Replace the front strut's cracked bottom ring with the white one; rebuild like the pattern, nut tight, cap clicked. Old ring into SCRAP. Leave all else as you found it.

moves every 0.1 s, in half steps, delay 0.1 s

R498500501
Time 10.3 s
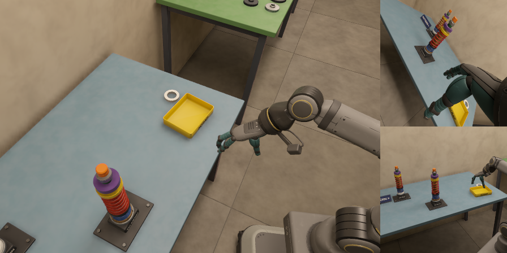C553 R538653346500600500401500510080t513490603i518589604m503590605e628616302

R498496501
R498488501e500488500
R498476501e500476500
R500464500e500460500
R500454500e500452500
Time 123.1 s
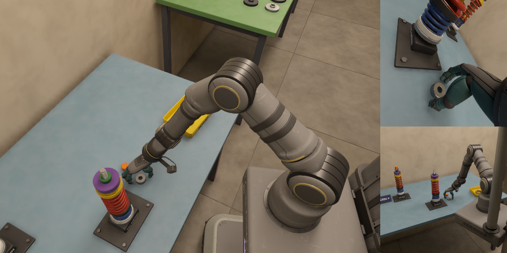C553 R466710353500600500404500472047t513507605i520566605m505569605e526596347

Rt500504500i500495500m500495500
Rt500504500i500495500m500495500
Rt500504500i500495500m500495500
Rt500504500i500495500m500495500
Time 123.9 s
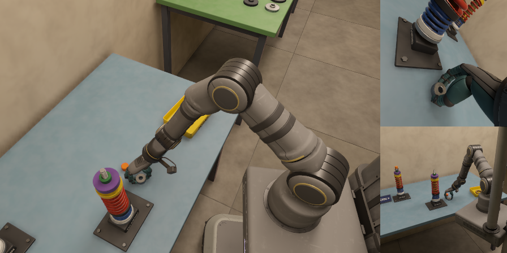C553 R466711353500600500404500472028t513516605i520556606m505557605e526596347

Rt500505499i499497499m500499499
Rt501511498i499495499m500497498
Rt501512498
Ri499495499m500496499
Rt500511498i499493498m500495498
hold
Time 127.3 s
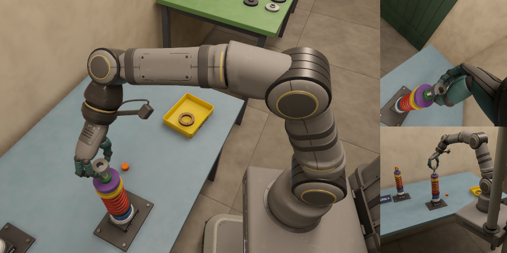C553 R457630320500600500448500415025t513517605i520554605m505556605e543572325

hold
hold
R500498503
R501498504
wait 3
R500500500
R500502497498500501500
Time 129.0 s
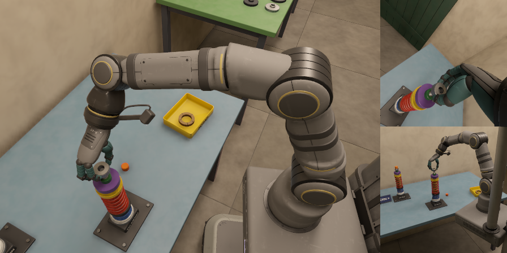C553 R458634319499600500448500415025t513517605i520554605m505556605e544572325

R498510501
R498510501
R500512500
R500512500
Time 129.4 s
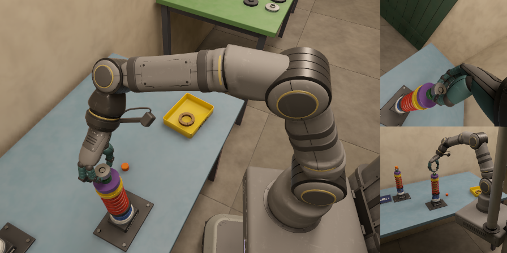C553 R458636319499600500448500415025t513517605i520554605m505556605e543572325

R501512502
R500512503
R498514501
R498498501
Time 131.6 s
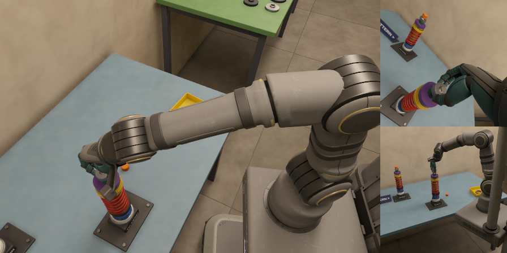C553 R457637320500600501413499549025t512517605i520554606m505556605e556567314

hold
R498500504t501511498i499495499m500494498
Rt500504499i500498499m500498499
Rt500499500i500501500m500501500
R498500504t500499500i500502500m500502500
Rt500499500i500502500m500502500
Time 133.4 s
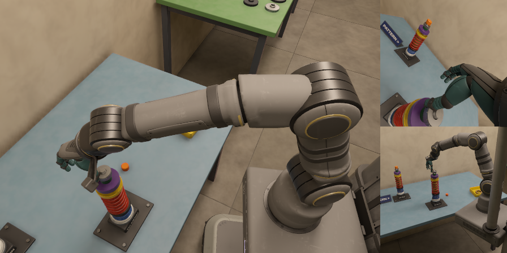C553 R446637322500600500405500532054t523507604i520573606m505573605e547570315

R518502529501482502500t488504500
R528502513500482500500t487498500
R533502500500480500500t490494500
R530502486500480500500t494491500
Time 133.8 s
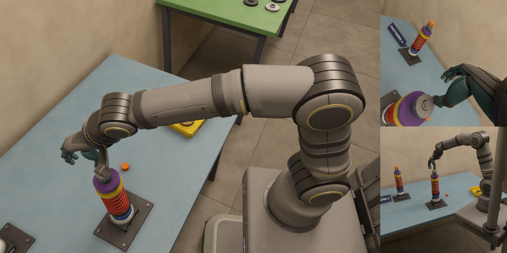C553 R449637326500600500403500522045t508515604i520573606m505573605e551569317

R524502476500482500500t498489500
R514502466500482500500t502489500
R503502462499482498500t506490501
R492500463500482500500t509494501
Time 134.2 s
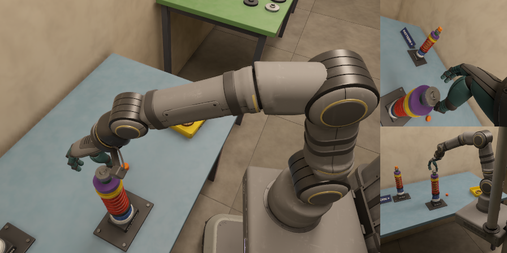C553 R452638321500600500401500511058t502502603i520573606m505573605e553568318

R480500468500484500500t512499501
R471500479500484500500t513504502
R464500490500484500500t511508501
R465502504500482500500t505511501
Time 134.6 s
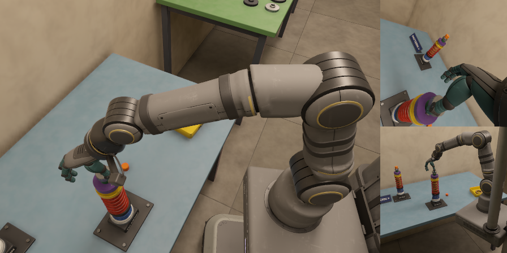C553 R449638317500600500400500500065t517496604i520573606m505573605e550569318

R474500515500482500500t500513501
R486500524500482500500t496511500
R496500531500482500500t494508500
R511502530500482500500t492504500
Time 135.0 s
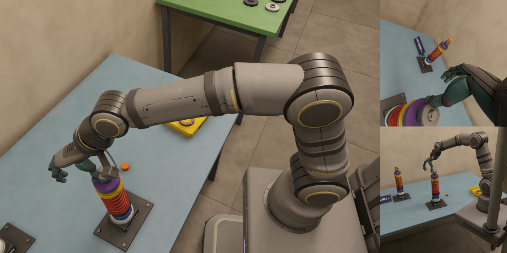C553 R445638319500600500401500490049t523511604i520573606m505573605e546570320

R521502524498482501500t490499500
R530502512500482500500t488494500
R535504503500482500500t489488500
R534504488500482500500t493484500
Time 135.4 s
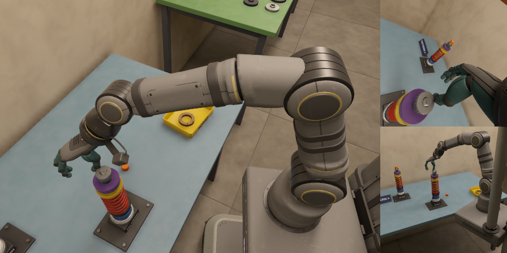C553 R449638322500600500402500480042t509518603i520573606m505573605e549569322

R530504476499482498500t499483500
R518502465499482498500t504485500
R507500461499482498500t508490501
R493500462500482500500t510496501
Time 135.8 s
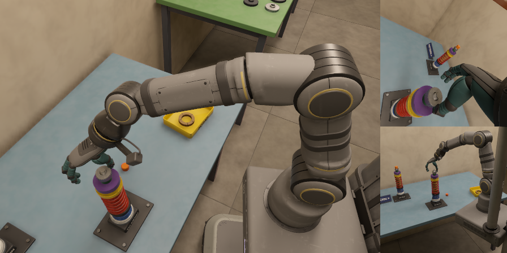C553 R453638318500600500405500469062t503498603i520573606m505573605e551569322

R484500467500482500500t512501502
R474500477500482500500t510506501
R469502489500482500500t505511501
R469500506500484500500t501512501
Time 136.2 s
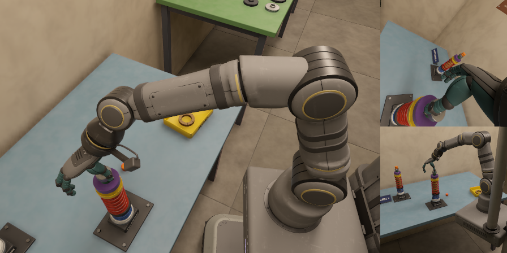C553 R450638313500600500409500459064t520497604i520573606m505573605e547570323

R476500519500484500500t496511501
R487500528500482500500t494510501
R496502531498482501500t491506500
R501502524500486500500t489500500
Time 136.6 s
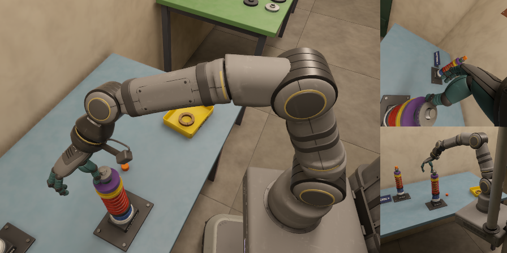C553 R446638315500600500413500450046t523514604i520573606m505573605e543572325

Rt487494500
Rt486490500
Rt489488500
Rt493488499
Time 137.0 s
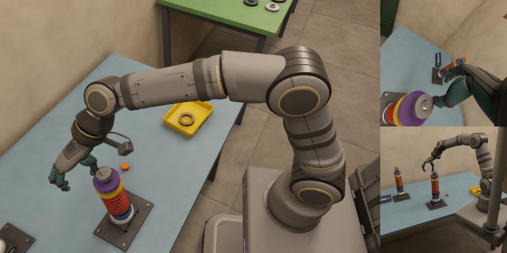C553 R447638317500600500415500447048t508512604i520573606m505573605e543573326

R502500503t498489499
R502500503t501491499
R511500507500494500500t504495500
R520500510500486500500t505497501
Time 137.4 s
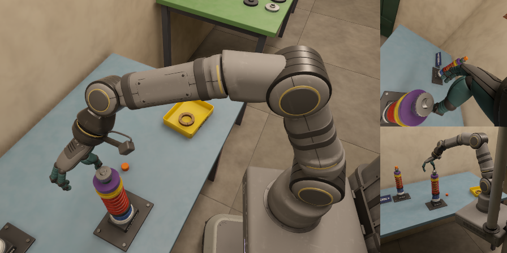C553 R447638318500600500416500446059t506502603i520573606m505573605e543573326

R531500506500482500500t506499501
R533500497500480500500t507500501
R532500485500480500500t507502500
R527500476500480500500t507503500
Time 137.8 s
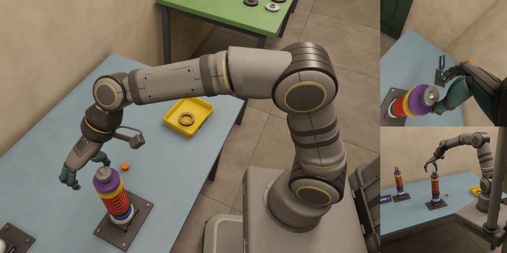C553 R452638318500600500423500437061t509500604i520573606m505573605e546571327

R518500468499480498500t507505501
R507500461499480498500t508506501
R493500462499480498500t506508501
R484500470500480500500t503510500
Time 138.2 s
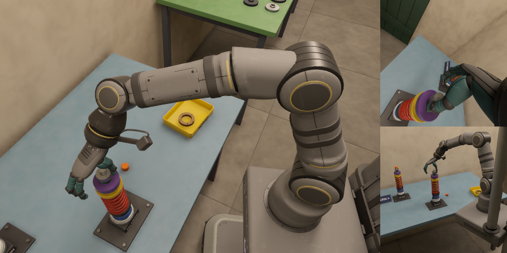C553 R455638312500600500431500427062t517499604i520573606m505573605e546571327

R475500481500480500500t499511500
R472500494500480500500t496510500
R472502507500478500500t494507500
R479502519500478500500t492503500
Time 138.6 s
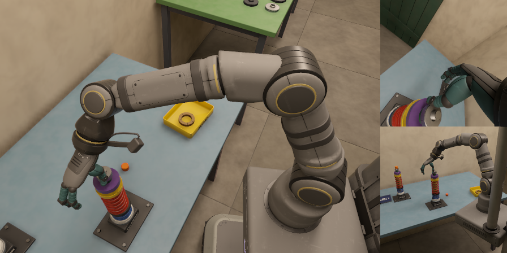C553 R451638309500600500441500419050t520511604i520573606m505573605e540575328

R489502529500478500500t491500500
R500502533498480501500t492496500
R513502533500480500500t493492500
R524502527500480500500t496488500
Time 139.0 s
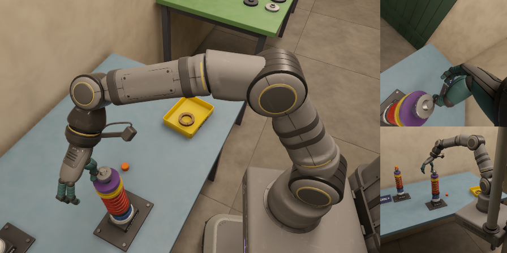C553 R450638313500600500452500413043t509518603i520573606m505573605e537577331

R534502517500480500500t500485501
R539502505500480500500t504484501
R538502490500480500500t508487501
R533500477500480500500t511494500
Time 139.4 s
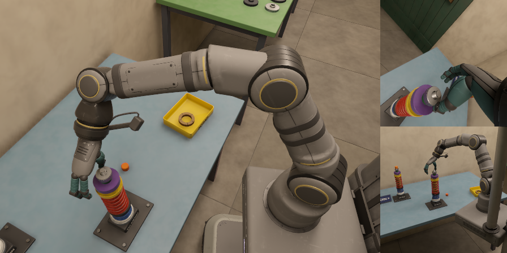C553 R456639315500600500463500407061t505499604i520573606m505573605e539576332

R521500468500480500500t511500501
R510500467499480498500t509504501
R495500468500480500500t505507501
R485500474500480500500t501510501
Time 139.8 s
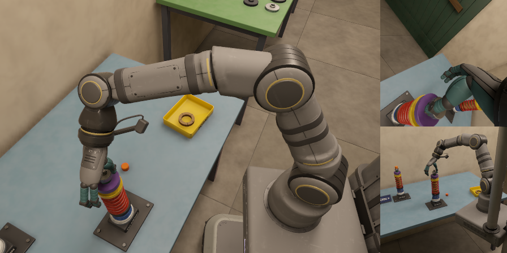C553 R459639310500600500475500403065t518496604i520573606m505573605e539576331

R478500485500480500500t498511500
R473500495500480500500t494511500
R473502508500478500500t490509500
R478502520500478500500t487504500
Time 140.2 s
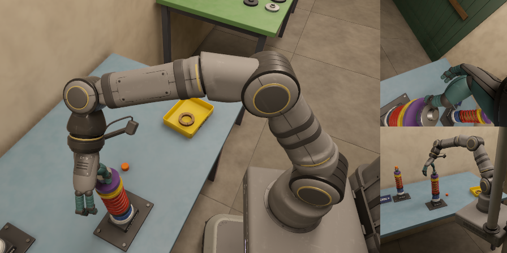C553 R456638308500600500487500401049t523511604i520573606m505573605e533581332

R489504531500478500500t488498501
R498504540500480500500t488493500
R511504550500480500500t491488500
R519504556502480499500t496484501
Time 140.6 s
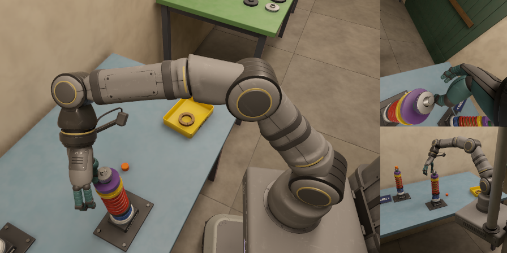C553 R454639312500600499500499400043t506517603i520573606m505573605e529584334

R522502554t501483501
R518502539t506488500
R509500521t506498500
R503500508500500500500t505503501
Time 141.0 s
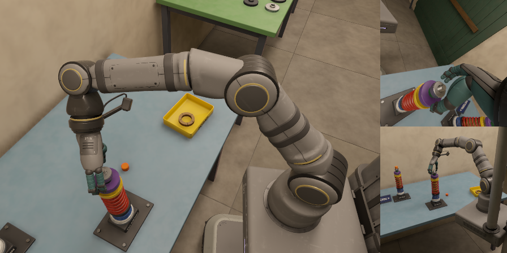C553 R458639320500600500505500400059t509501604i520573606m505573605e530585336

hold
hold
Rt501502500i500498500m500497500
Rt501503500i500496500m500495500
Rm500495500
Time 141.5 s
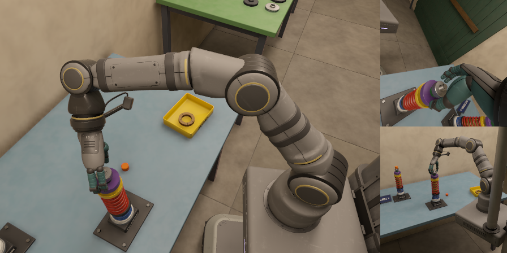C553 R458639320500600500506500400054t512506605i520572606m505572605e530585336

Rt500503500i500496500m500495500
Rt500504500i500495500m500495500
Rm500495500
Rt500504500i500495500m500495500
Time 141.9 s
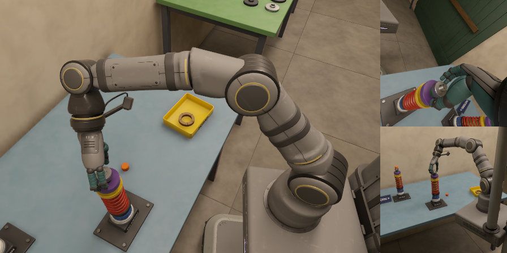C553 R458639320500600500506500400044t513509605i520567606m505565606e530585336

Rt500504500i500495500m500495500
Rt500504500i500495500m500495500
Rt500505500i500494500m500495500
Rt500505500i500494500m500494500
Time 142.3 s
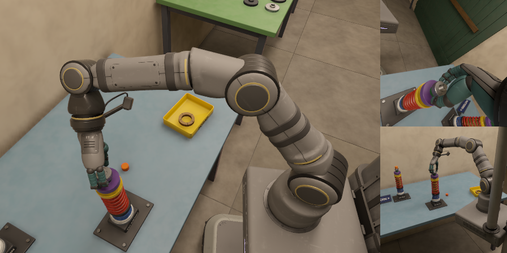C553 R458639320500600500506500400034t513514605i520561606m505560606e530585336

Rt500505500i500494500m500500499
Rt500505499i500500499
Rt500506499i500496499m500496499
Rt501514497i499491498m500490498
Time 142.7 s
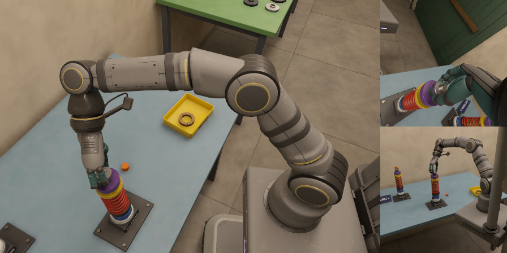C553 R458639320500600500506500400028t513518605i520559606m505559605e530585336

Rt501518495i499488497m500488496
R500500503500502500500t501519495m500488496
R500500503500514500500t501520494i498489496
R500502503500532500500t502521493i498488496m499488495
R500502503500552500500t502524492i498487496m499486494
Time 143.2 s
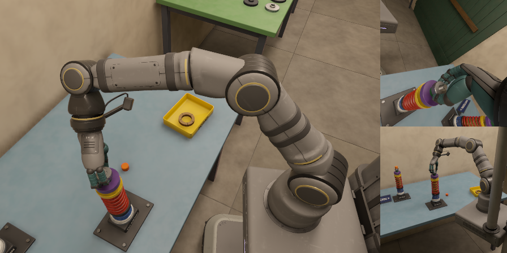C553 R458639320500600500501500400025t513519604i520557605m506557605e532583336

R500502503500566500500
R500500503500574500500m500486495
R500500503500576500500
R500500503500576500500
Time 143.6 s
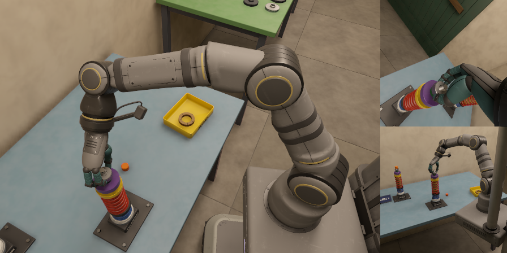C553 R458639320500600500463500407024t512519604i521556605m505557605e541575333

R500500503500576500500
R500500503500576500500
R500502503500576500500
R500500503500576500500t506524492m499485494
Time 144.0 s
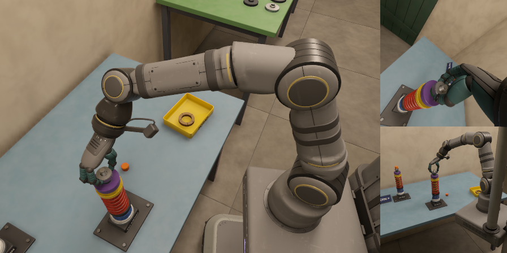C553 R458639320500600500426500433024t510520604i521556605m506558606e550570327

R498500504500574500500
R499500506500560500500
R499500506500544500500
R499500506500530500500t509524492
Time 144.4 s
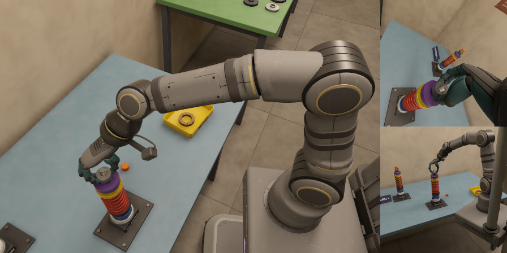C553 R458639320500600500405500468024t509520604i521556605m506558606e555567322

R500500503500490500500
hold
Rt510524492
hold
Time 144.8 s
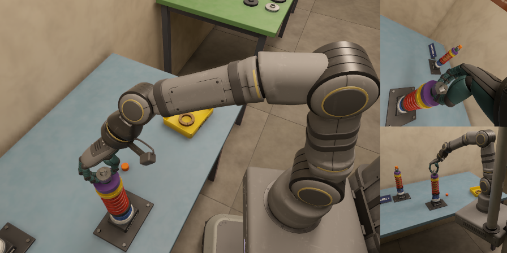C553 R458639320500600499406500467024t511519604i521556605m506557606e555568323

hold
Rt509528489i497485495m499483492
Rt509532487i497484494m498481492
Ri497483494
R500500503502504499500m499481492
R500500503500514500500t509532486
